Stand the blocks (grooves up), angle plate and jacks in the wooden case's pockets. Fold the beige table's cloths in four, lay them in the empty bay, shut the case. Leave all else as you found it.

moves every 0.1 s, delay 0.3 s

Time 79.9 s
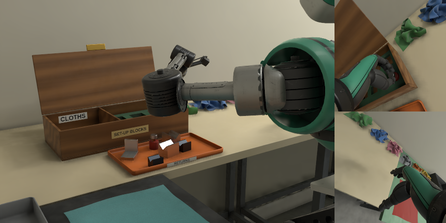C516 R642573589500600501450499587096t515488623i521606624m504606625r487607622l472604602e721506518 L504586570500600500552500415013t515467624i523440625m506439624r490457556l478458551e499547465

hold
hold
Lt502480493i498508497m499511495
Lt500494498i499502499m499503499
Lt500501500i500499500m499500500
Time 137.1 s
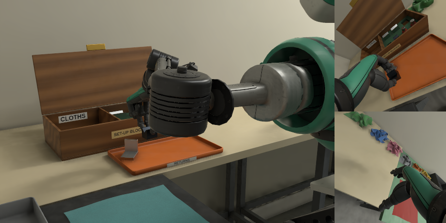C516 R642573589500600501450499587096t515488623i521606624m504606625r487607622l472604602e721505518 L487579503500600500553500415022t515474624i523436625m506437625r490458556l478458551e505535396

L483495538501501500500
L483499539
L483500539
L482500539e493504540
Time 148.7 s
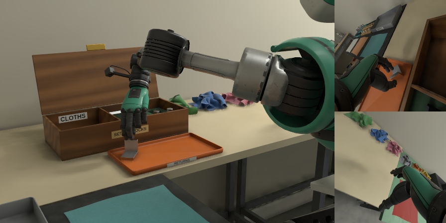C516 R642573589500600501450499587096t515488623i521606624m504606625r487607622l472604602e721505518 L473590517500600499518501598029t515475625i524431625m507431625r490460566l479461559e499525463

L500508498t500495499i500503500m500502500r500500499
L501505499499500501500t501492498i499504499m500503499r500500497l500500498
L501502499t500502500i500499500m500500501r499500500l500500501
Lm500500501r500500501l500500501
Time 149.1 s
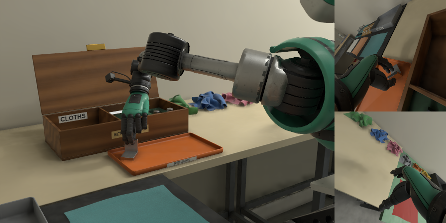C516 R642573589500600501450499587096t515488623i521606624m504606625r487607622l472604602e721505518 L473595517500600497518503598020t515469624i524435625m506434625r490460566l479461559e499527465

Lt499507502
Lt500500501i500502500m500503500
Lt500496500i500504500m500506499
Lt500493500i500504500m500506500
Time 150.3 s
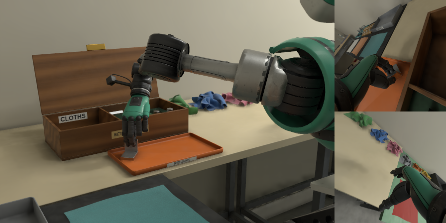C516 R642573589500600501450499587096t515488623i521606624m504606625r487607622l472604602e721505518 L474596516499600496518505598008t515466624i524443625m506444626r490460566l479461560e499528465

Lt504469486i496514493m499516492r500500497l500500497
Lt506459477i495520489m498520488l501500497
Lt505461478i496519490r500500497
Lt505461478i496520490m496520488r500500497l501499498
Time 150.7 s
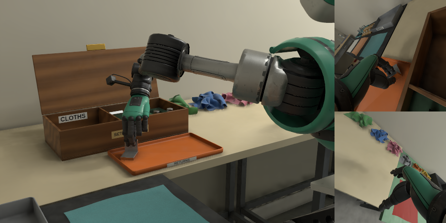C516 R642573589500600501450499587096t515488623i521606624m504606625r487607622l472604602e721505518 L474596516499600496518505598005t515466625i524446626m506446625r490460566l479461560e499528465

Ll501500498
Lr500500497l500500498
Lr500500497l500500498
L500497500
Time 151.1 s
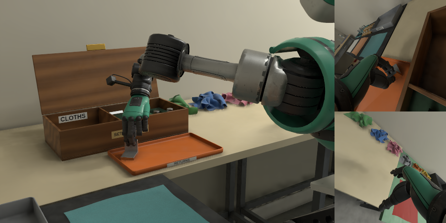C516 R642573589500600501450499587096t515488623i521606624m504606625r487607622l472604602e721505518 L474596516499600496518505598002t516464624i524447625m507447625r490460562l479460556e499528465

L500494500r500499497l500499498
L500486500
L500476499
L501468500500501500500m498521487r499499499l500499499
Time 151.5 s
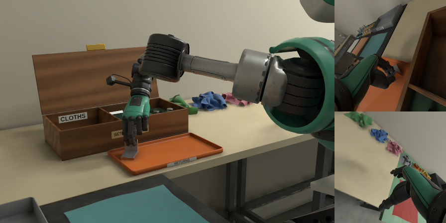C516 R642573589500600501450499587096t515488623i521606624m504606625r487607622l472604602e721505518 L474596516499600495518505598002t516464624i524447625m506447625r490460559l479460553e499528465

L501464501500504500500e503480499
L502469503500509500500e505479499
L502478505500513500500r500498499e504483498
L503486505500516500500e502488497
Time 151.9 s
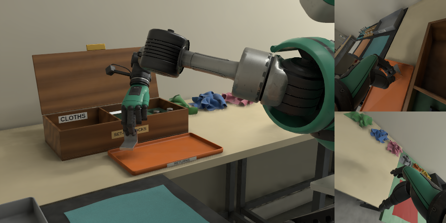C516 R642573589500600501450499587096t515488623i521606624m504606625r487607622l472604602e721505518 L474586516499600496519504598002t515464624i524447625m506447625r490459557l478459552e499525464

L502489505500517500500
L503489506500517500500
L503491506500517500500
L503490506500518500500
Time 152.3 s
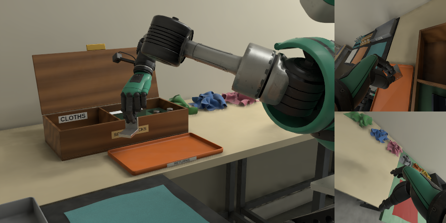C516 R642573589500600501450499587096t515488623i521606624m504606625r487607622l472604602e721505518 L474578518499600496537504593002t515464624i524447625m506447625r490457556l478458551e501518463

L503490506500518500500
L503490505500518501500
L503490505500517501500
L502489505500517500500
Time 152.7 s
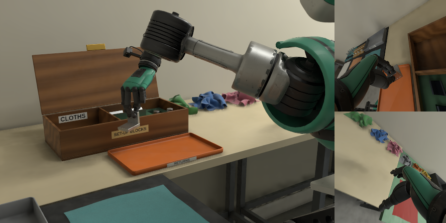C516 R642573589500600501450499587096t515488623i521606624m504606625r487607622l472604602e721505518 L475575521498600496558504581002t515464624i524447625m506447625r490457556l478458551e501515460

L503490506500517500500
L502490506501518500500e500493490
L503491506501518500500t505462479m498522486e500493490
L504491508500518500500
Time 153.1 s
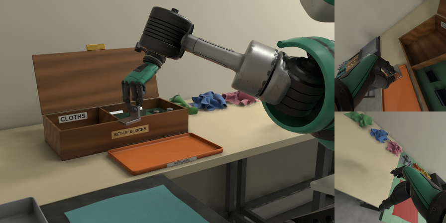C516 R642573589500600501450499587096t515488623i521606624m504606625r487607622l472604602e721505518 L476571523497600497576504565002t515464624i524447625m506447625r490457556l478458551e500513457

L505493511500517500500
L505496514500517500500
L506498517501517501500
L506499518501518501500
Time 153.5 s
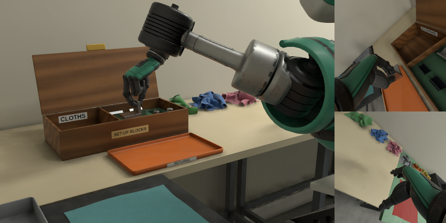C516 R642573589500600501450499587096t515488623i521606624m504606625r487607622l472604602e721505518 L477568526497600498590504544002t515464624i524447625m507447625r490457556l478458551e500511453

L506499518501518500500
L505498514500514500500
L503498507
hold
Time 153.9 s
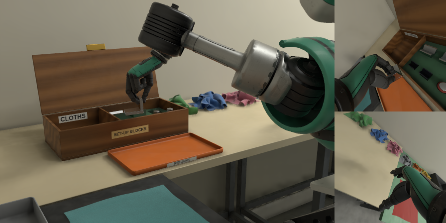C516 R642573590500600501450499587096t515488623i521606624m504606625r487607622l472604602e721505518 L480568533496600499598504521002t515464624i524447625m507447625r490457556l478458551e500511453

hold
hold
L502498507501507500500e501498501
L505498514501514500500e502496501
L507498518500518500500
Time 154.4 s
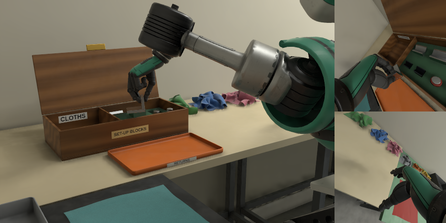C516 R642573589500600501450499587096t515488623i521606624m504606625r487607622l472604602e721505518 L481568536496600499599504512002t515464624i524447625m507447625r490457556l478458551e500511454

L507498518500518500500
L506499518500518501500
L506499518501518501500
L506499518501517500500
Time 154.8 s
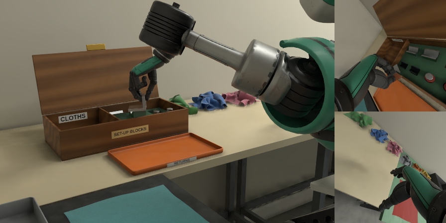C516 R642573589500600501450499587096t515488623i521606624m504606625r487607622l472604602e721505518 L482568540496600500600504497002t515464624i524447625m507447625r490457556l478458551e501510454

L506498518501517500500
L506498518501518500500
L507498518501518500500
L506498517501517500500e501499502
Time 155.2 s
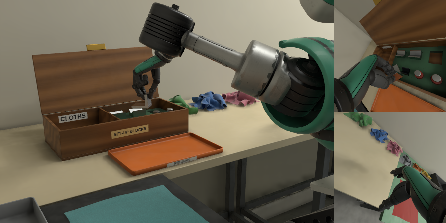C516 R642573589500600501450499587096t515488623i521606624m504606625r487607622l472604602e721505518 L485568548496600501596504472002t515464624i524447625m507447625r490457556l478458551e500511455

L506498517501517501500
L506498518501518501500
L506499518500518500500
L506499519500517500500
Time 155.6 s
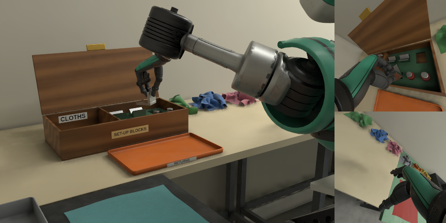C516 R642573589500600501450499587096t515488623i521606624m504606625r487607622l472604602e721505518 L487568555497600502587503450002t515464624i524447625m507447625r490457556l478458551e500512456

L506499522501517500500
L507502530501516500500t504462480m497523485
L507504537501515501500
L507510539501512501500
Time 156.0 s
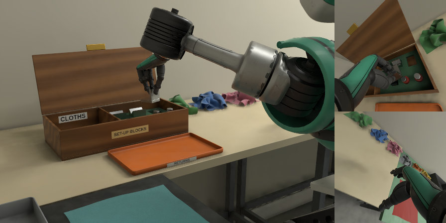C516 R642573589500600501450499587096t515488623i521606624m504606625r487607622l472604602e721505518 L489568563497600502572503430002t515464624i524447625m507447625r490457556l478458551e501514459

L506516535502510500500e511511529
L504522522502506500500
L501524509
L500520501
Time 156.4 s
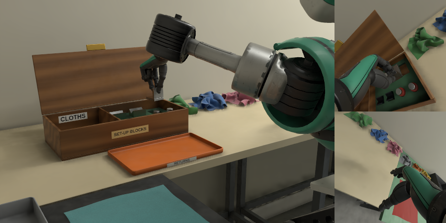C516 R642573589500600501450499587096t515488623i521606624m504606625r487607622l472604602e721505518 L492570576497600503556504417002t515464624i524447625m507447625r490457556l478458551e504517469

L500513500
L500506500500500500500
hold
hold
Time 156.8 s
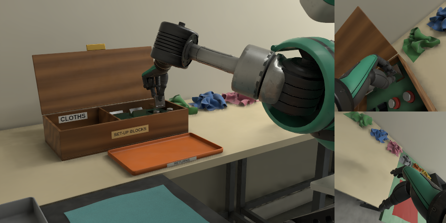C516 R642573589500600501450499587096t515488623i521606624m504606625r487607622l472604602e721505518 L493580582498600504551505414002t515464624i524447625m507447625r490457556l478458551e505522474

hold
L500499499
L500500499501500501500
L500503499502499502500
L500504498503499503500
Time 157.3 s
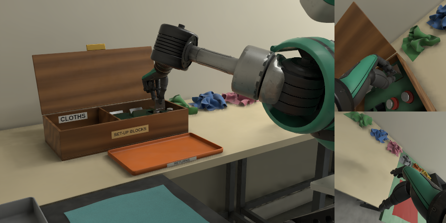C516 R642573589500600501450499587096t515488623i521606624m504606625r487607622l472604602e721505518 L493581582498600504551504414002t515464624i524447625m507447625r490457556l478458551e505523474

L500503498
L500501499501499501500
hold
hold
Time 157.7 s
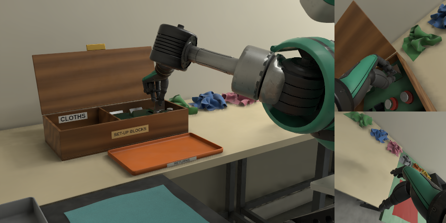C516 R642573590500600501450499587096t515488623i521606624m504606625r487607622l472604602e721505518 L493583582495600506551508415002t515464624i524447625m507447625r490457556l478458551e505523474

L500499499
hold
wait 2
L499499500501500501500
L499500500
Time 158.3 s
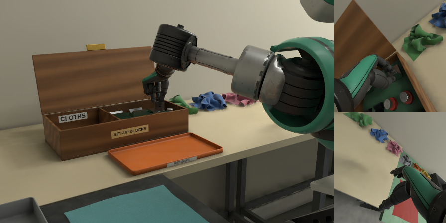C516 R642573589500600501450499587096t515488623i521606624m504606625r487607622l472604602e721505518 L493584582494600507552509415002t515464624i524447625m507447625r490457556l478458551e504523473

L499502500
L500504500
L501504500
L501504500m497523484
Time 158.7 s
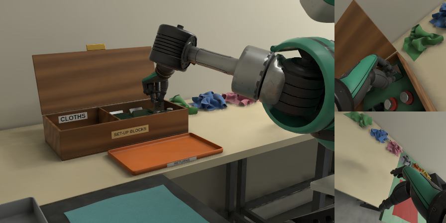C516 R642573589500600501450499587096t515488623i521606624m504606625r487607622l472604602e721505518 L492584582494600507552510415002t515464624i524447625m507447625r490457556l478458551e504523473

L501503499
L500504499
L500504499
L500503500e502497503
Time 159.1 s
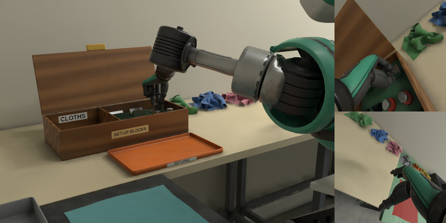C516 R642573590500600501450499587096t515488623i521606624m504606625r487607622l472604602e721505518 L492586582494600507552509415002t515464624i524447625m507447625r490457556l478458551e504524473

Le502496503
hold
hold
hold
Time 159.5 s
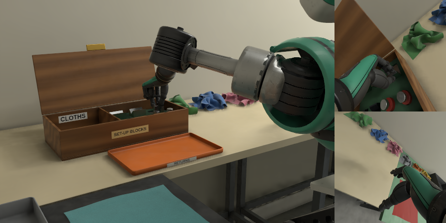C516 R642573589500600501450499587096t515488623i521606624m504606625r487607622l472604602e721505518 L492588582494600507552510415002t515464624i524447625m506447625r490457556l478458551e504524474

L500500499t503471487i496515493m498518488
Lt501489497i498505498m499507497
Lt500501500i499499500m500499500
L500501500i499498500
Lt500501500i500498500m500498500
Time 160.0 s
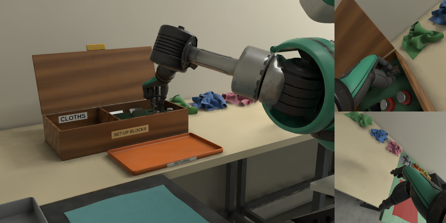C516 R642573589500600501450499587096t515488623i521606624m504606625r487607622l472604602e721505518 L492588582494600507552510415002t515465624i525447625m506447625r490457556l478458551e505523474

Lt500502500i500498500m500498500
Lt500505500i500493500m500493500r500501501l500501501
Lt500509500i499490500m500489500r500500503l500501504
Lt500506500i499491500m500491500r500501505l500501503
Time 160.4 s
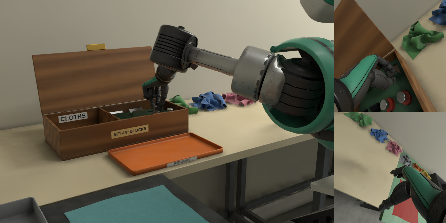C516 R642573589500600501450499587096t515488623i521606624m504606625r487607622l472604602e721505518 L492588582494600507552510415007t515467624i525445625m506445625r490457556l478458551e505523474

Lt500502500r500503505l501502504
Lt500498500r500502505l501502503
Lr500501504l501501503
Lt500499500
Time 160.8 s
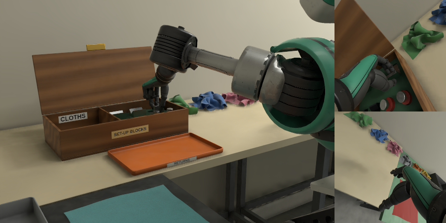C516 R642573589500600501450499587096t515488623i521606624m504606625r487607622l472604602e721505518 L492588582494600507552510415024t515474624i524436625m506435625r490457559l478460554e505524474

Lr500500502l500500502
Lr500500502
hold
hold
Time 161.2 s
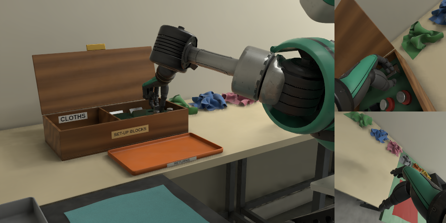C516 R642573589500600501450499587096t515488623i521606624m504606625r487607622l472604602e721505518 L492588582494600507552510415024t515473624i524434625m506434625r490460565l479461559e505524474

L500495500
L500490500
L500481500
L500474499t500503500i500497500m500497500
L501466496499501500500t500508500i500492500m500492500
L502464490
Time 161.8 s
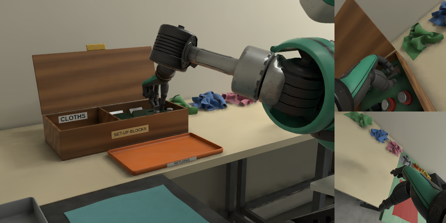C516 R642573589500600501450499587096t515488623i521606624m504606625r487607622l472604602e721505518 L492586582494600508552510415024t515473624i524434625m506434625r490460566l478461559e505523474

L505471479499504499500
L507482468498507499500e488490468
L508492458497509498500e485495460
L509496454497510498500e485499456
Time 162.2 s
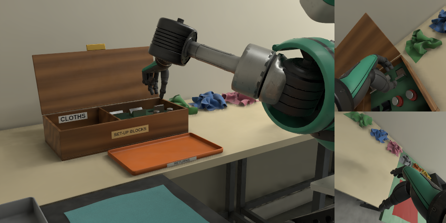C516 R642573590500600501450499587096t515488623i521606624m504606625r487607622l472604602e721505518 L493573580494600507551509415038t515480624i524427625m506426625r490460566l478461559e504519471

L510499452497510497500e486504453
L510499453497510497500e489506455
L509500459497509498500e492508461
L507499467497507498500e496505471
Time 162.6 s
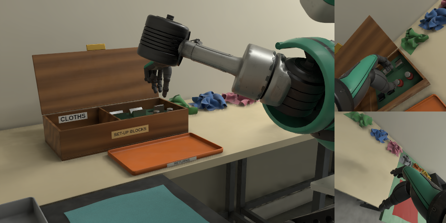C516 R642573589500600500450499587096t515488623i521606624m504606625r487607622l472604602e721505518 L496569563496600504540506409040t515481624i524426625m506426625r490460566l478461559e499517456

L505499478497505499500e498503481
L503500486498503499500
hold
L500501498
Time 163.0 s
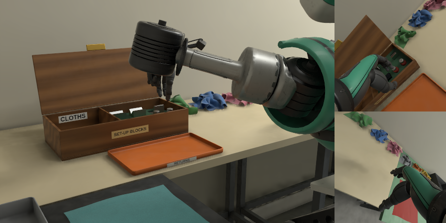C516 R642573589500600501450499587096t515488623i521606624m504606625r487607622l472604602e721505518 L500569548499600502530502405040t515481624i524426625m506426625r490460566l478461559e495519440

hold
hold
hold
B502497500
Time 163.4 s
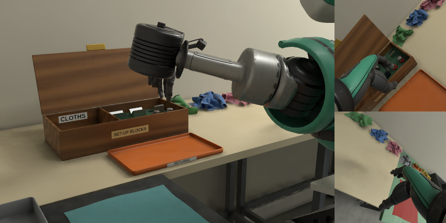C516 R642573589500600501450499587096t515488623i521606624m504606625r487607622l472604602e721505518 L500569545500600501528501404040t515481624i524426625m506426625r490460566l478461559e495520437

B509488502
B519475503
B528463505
B533455505
B535453506
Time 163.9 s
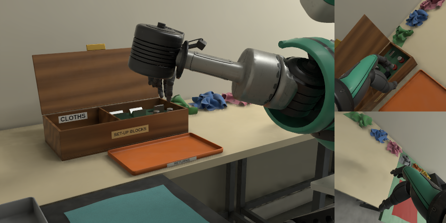C516 R642573590500600501450499587096t515488623i521606624m504606625r487607622l472604602e722505520 L500569546500600501529501404040t515481624i524426625m506426625r490460566l478461559e496520439

B534456506
B529463506
B520473504
B510486502
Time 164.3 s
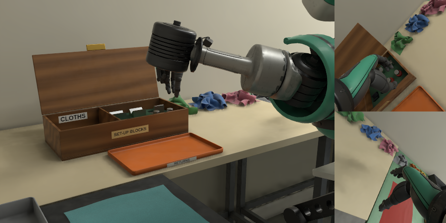C516 R649574611500600500449500586096t515488623i521606624m504606625r487607622l472604602e729505541 L508569565500600500530500405040t515481624i524426625m506426625r490460566l478461559e504520456

hold
hold
hold
hold
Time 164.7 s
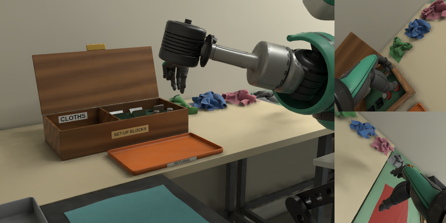C516 R653574625499600500448500585096t515488623i521606624m504606625r487607622l472604602e733505555 L512569577500600500531500405040t515481624i524426625m506426625r490460566l478461559e510520468

hold
hold
hold
hold
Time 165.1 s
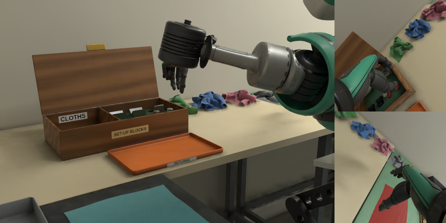C516 R652573624500600501448499585096t515488623i521606624m504606625r487607622l472604602e733505555 L511569576500600501531501405040t515481624i524426625m506426625r490460566l478461559e510520468

hold
hold
hold
Ri501500500r500494501l500499500
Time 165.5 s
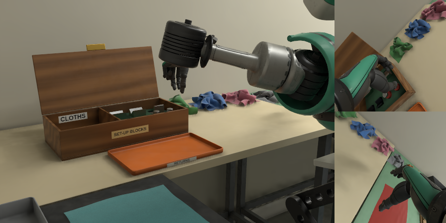C516 R653573624500600501448499585096t515488623i521606624m504606625r487607622l472604602e733505555 L512569576500600500531500405040t515481624i524426625m506426625r490460566l478461559e510520468

Ri502500500m501500500r500467498l502482507
Rm502500500r502438474l505451500
Ri502500500m502500500r502445453l507438474
Rr503469452l505456455
